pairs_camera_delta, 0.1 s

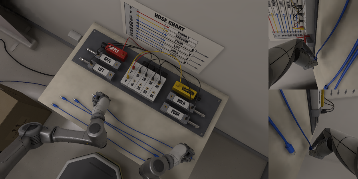R 270 328 998, 70 48 53, 48 -86 16, 0, tips 16 38 134, 17 62 136, 7 47 74, -11 44 65. L -199 40 1066, -57 -37 74, -66 74 -13, 0, tips 16 -38 135, 18 -62 136, 7 -47 73, -11 -44 64. Base. Camera 1087, 0 -23 -97

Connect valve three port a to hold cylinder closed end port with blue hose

R: position x=-1 y=-2 z=-5 rotation rx=-0.1 ry=+0.0 rz=+0.1 grip=-1 thumb thumb_x=+1 thumb_y=+8 thumb_z=-2 index index_x=+1 index_y=-8 index_z=-2 middle middle_x=+0 middle_y=+0 middle_z=-3 ring ring_x=+0 ring_y=+1 ring_z=-2 | L: position x=+1 y=+0 z=-5 rotation rx=+0.0 ry=-0.1 rz=-0.1 grip=-1 thumb thumb_x=+1 thumb_y=-9 thumb_z=-2 index index_x=+1 index_y=+9 index_z=-3 middle middle_x=+0 middle_y=+0 middle_z=-3 ring ring_x=+0 ring_y=-1 ring_z=-2 | base forward=+0 left=+0 turn_left=+0.0
